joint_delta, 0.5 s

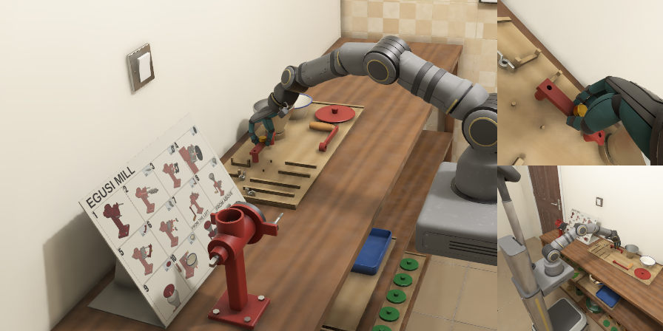R joints 9 59 -17 60 44 32 -44, 668 -146 60, -2 1 -100, 100 -1 -2, 16, tips 13 25 104, 19 54 105, 3 55 105. Torso joints 537. Base. Camera -59 1409 909, 39 -79 -47, -91 -41 -8

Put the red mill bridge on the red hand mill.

R376418413564454664813485t503526488i498484494m500490496 B500500500
